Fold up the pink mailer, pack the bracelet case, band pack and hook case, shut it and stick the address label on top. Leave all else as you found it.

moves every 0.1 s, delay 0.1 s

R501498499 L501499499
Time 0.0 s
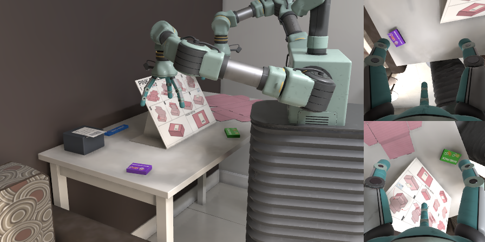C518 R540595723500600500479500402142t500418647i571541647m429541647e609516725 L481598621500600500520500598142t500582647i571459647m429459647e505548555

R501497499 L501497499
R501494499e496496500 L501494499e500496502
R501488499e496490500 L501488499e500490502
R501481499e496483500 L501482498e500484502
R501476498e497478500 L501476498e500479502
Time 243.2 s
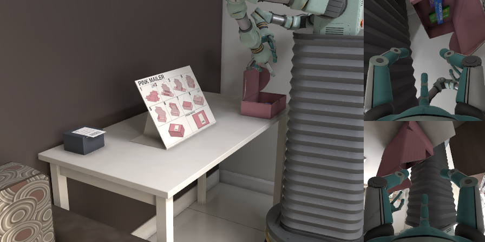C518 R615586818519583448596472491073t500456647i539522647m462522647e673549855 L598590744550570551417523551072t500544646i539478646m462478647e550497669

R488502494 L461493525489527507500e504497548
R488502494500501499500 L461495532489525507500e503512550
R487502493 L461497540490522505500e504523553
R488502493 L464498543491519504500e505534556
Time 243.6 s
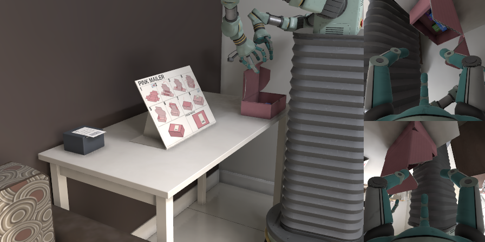C518 R610587816519583448596472491073t500456647i539522647m462522647e668550854 L584588751556580523436524573072t500544646i539478646m462478647e552493685

R492501494 L476498532494512502500
L489498516
L498498502499501500500
hold
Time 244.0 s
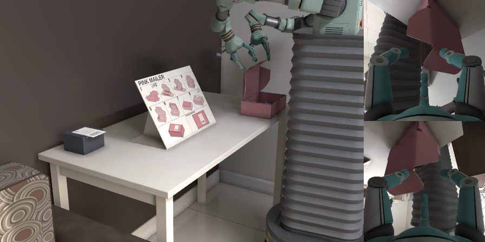C518 R607588815520583448595471490073t500456647i539522647m462522647e665551852 L574588762556583506448529581072t500544646i539478646m462478647e553501700

hold
R502499498 L501499498
R502502499 L502502499500501501500e499508499
R501514498501498500500 L502514501500502500500e498522503
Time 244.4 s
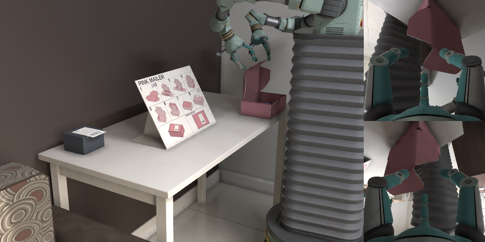C518 R607588815519583448595471490073t500456647i539522647m462522647e665551852 L575588762556583506448529581072t500544646i539478646m462478647e554501700

R498527497500496499500 L503527502500504500500
R497536494499494498500 L503536503499506498500
R496536492497493496500 L504537504498508496500
R497531490496494495500 L506531506497506494500
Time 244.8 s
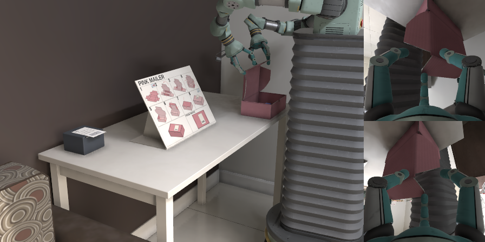C518 R607595814522583448595470493073t500456647i539522647m461523647e664555850 L575595763556583503452529583073t500544646i539478646m462478647e553508702

R497524487495496493500m501499500 L509524508496504491500
R497517485492499491500m501498500 L511517509495500489500
R496512483491502490500 L513512510495498487500e513541519
R496507482492506494500 L515507510498494489500e507533507
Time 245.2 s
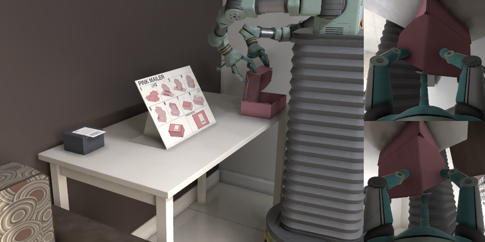C518 R606605811531577444593463501074t500456647i539522647m461524647e658560846 L578605766564577496460537584074t500544646i539478646m461476647e557520710

R496504480494508498500m501497500 L516504510502492493500m501503500e501523497
R496501480497508501500m501496500 L515501511503492497500i499500500m501504500
R495500480499507502500 L514500511503493500500i498501500m502504500
R498499483502505505500m502495500 L514500508504495504500m502504500
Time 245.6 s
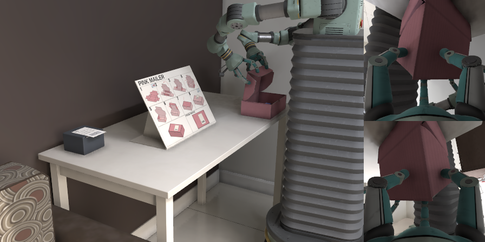C518 R604607805531570435591458498075t500456647i540523647m461524647e657564843 L582607769572570500458542580076t500544646i541476646m460476647e558529711

R504500486505503509500i497498499m502496499 L514501501506497508500i496503501m502504500
R510501489506501512500i496497499 L515502495508499511500i495503501
R514503489506500513500i495497499m502496499e527517496 L516503492509499512500i494504501m502505500
R515504489506500514500i494496500 L517504491510500512500i493504500
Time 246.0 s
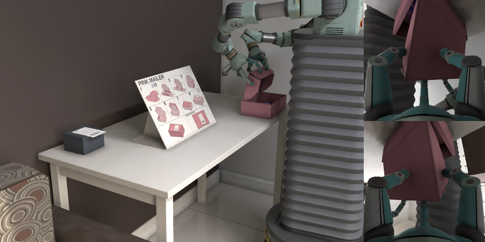C518 R605607800523575437594465493075t500456647i542524647m462522646e662567842 L586607771567574507453535581076t500544646i542475647m461477647e556526707

R515505489506500514500i494496500m501497500 L516505490510500511500m503504500
R515506490506500514500 L516506490510500511500i493504499
R515507490505500513500m501498501 L515507490510499511500i493504499
R514508490505500513500i495497500 L515508491510499511500
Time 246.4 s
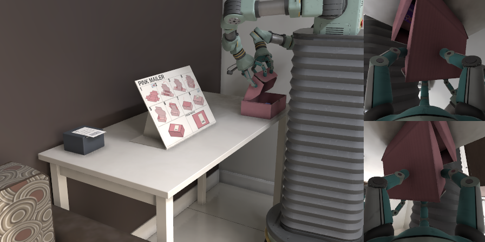C518 R609609797511581443598481492073t500456647i540522646m462521646e672573841 L591610768557581515450520584074t500544646i540477647m460479647e553522701

R513508491505500513500 L514508491510500511500
R509506493504500510500i495498500m501499500 L510505494
L506501497m504501499
Rm501500500
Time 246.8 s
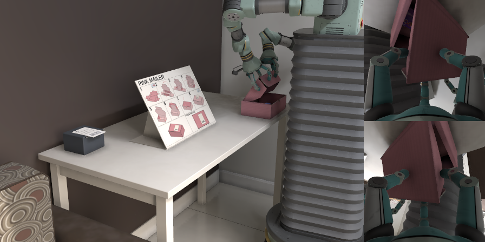C518 R613613795500585448600495492072t500456647i538521647m462521647e681577838 L595613765547585523449505586073t500544646i538478647m460479647e552518699

Lm505501499
Lm504500500
Rm502500500
hold
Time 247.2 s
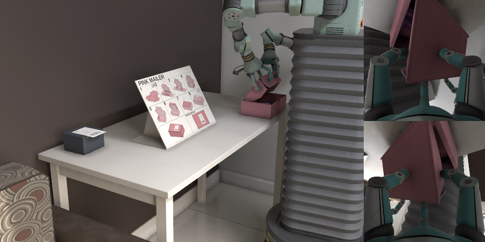C518 R614613795498585448600497491072t500456647i538522647m461522647e682578837 L595613766546585524448504586072t500544646i538478647m461479646e552518699

R503501497501500503500i496499500 L502501497502500502500m504501500
R507505494503500507500 L506505494505500506500i495502499e501494503
R511509492505499511500i497499500 L510509492508500510500e501490507
R511510491505499512500e525518480 L512510492508500510500i495501499e503490510
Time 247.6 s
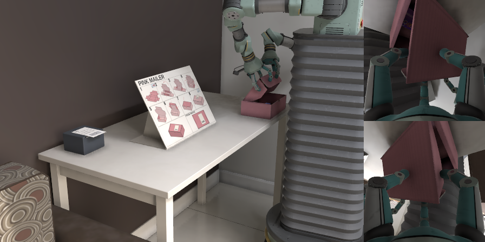C518 R614614795496586449600499492072t500456647i538522647m461522647e684579836 L596614765544586525448501586072t500544646i538478647m461478647e552517699

R510509492505499511500m502500500e524517479 L511509493508501509500e503495509
R509502497504500508500 L509506495505501508500i496501500e502499508
R509491506503502504500e510503493 L506503496500501507500e503498510
R507476512503505500500e505483518 L503500497494500506500i497501500e505494514
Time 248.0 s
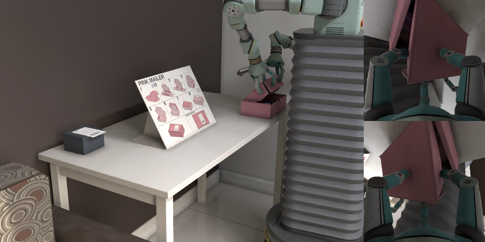C518 R617617793486588454599512493072t500456647i538522647m462522647e692584830 L599617763535588533450488586072t500544646i537478646m461478647e553514702

R502464513503508496500m499500500e492472531 L500498498491500506500
R490461512504511494500i498499499 L499497498490501507500e507491517
R472467514504513492500i502500500 L499497498490501507500i498501500
R455483514504514491500i503501500 L499497497490501507500e506494514
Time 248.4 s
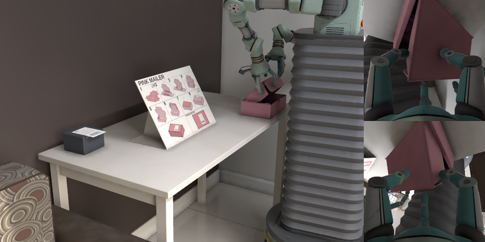C518 R618608797485590458598510486070t500456647i535521646m462522647e692577838 L599617762529592526451491587072t500545646i537477647m461478647e555511707

R441504511505515490500 L499497496490501506500
R434526505505516489500 L499497497490501506500i498502500m505501500e507496515
R428543500506517489500 L500497497490501507500
R428553494506518489500e430523452 L501497498490501507500i499502500e509498517
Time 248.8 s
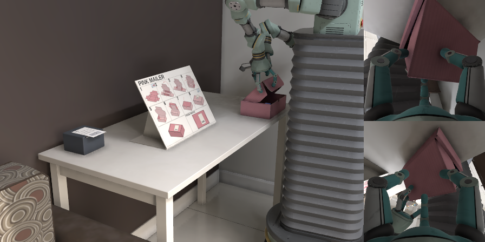C518 R601607802489593465595500469072t500456647i538522646m462522647e672574840 L598616762522596514453498588074t500545646i538477647m461478647e557509712

R433560485506517489500 L501497498491501507500i499502499
R444562476505514491500 L501498498491501506500t500498501e509501516
R457560467504509495500 L500497497490500506500e510500517
R474552465 L500497497490500506500e510502517
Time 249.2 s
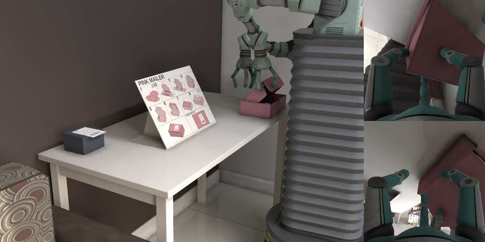C518 R577626799496596472586489451072t500456647i538522646m462522647e649581823 L598615761515599504453504588073t500546647i537479646m462477647e561508718

R493539467 L500498497490500507500i501499500e509502515
R507525474 L500499498492501506500t500497499m504503499
R514513482 L498503500494501503500
R513505488 L496507502t500497499m504504499
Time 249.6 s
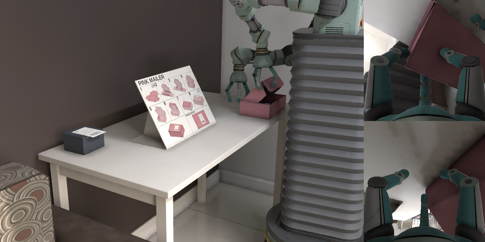C518 R571641788496597474584489448072t500456647i538522646m462522647e644586811 L597615761507599493453510588073t500546647i538479646m462476647e564507723

R508500494 L494510502t500497500e497516497
L496513500500500502500t500498500m503506500e496519496
R502500498i500503500 L500515498502500506500e498521499
Ri500504500 L504515495503500510500e502517505
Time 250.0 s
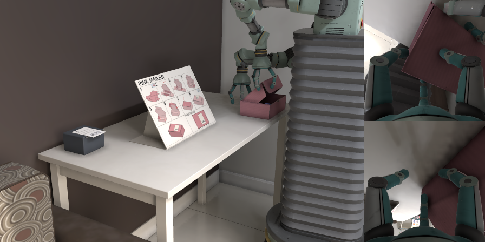C518 R574643786496597474585490448071t500456647i538519646m461521647e647588810 L596617762506599490454512588073t500543646i538478646m462475647e564511724

L507515494505500513500t500499500m504507499e505519507
Ri500505501 L509516494505500515500m505507499e506522508
Rm500502500 L509516494505499515500m505508499e507526508
L509515494505499515500t500500501e509526510
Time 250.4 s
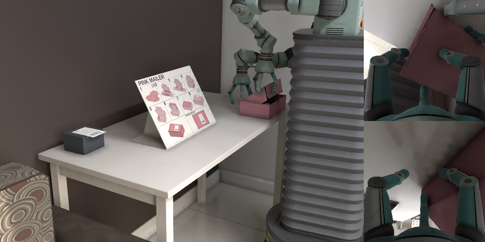C518 R574643786496597474585490448071t500456647i538520646m461521647e647589810 L597622760493600495453501588073t500543646i538478646m460476647e565516726

Ri500506500 L510515493505499515500m505509499e513525514
L510514493505500513500e514521515
Rm500502500 L508509495503500508500e510512511
Ri500506500 L504504498e505508504
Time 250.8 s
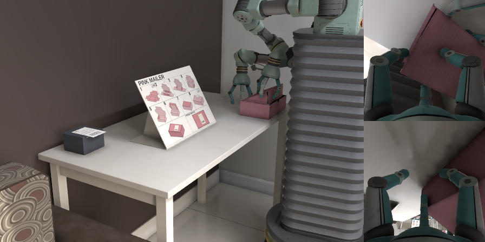C518 R574643786496597474585490448072t500456647i539521647m462522647e647588810 L600626759475597501453487587074t500546647i538478646m461478647e569524730

Lm505507499e500504499
Ri500505499 Lt500497499
L501501499t500496499
Ri499504499 L503501499498499497500
